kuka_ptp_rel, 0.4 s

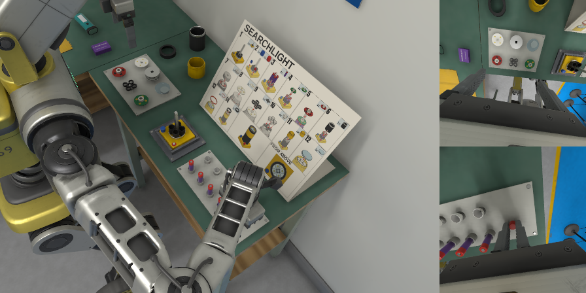R joints 85 81 -101 119 -98 77 -148, 344 -354 25, 0 0 -100, 12 -99 0, 13. L joints 115 63 -90 133 -67 98 -108, 295 215 216, 0 0 -100, 0 -100 0, 110. Torso joints 358. Base. Camera 89 -610 860, 32 46 -83, 87 -49 6

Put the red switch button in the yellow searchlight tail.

R: PTP_REL {A1 4.75, A2 0.23, A3 5.59, A4 3.74, A5 5.45, A6 8.70, A7 2.10}
R: GRIP(9.0)
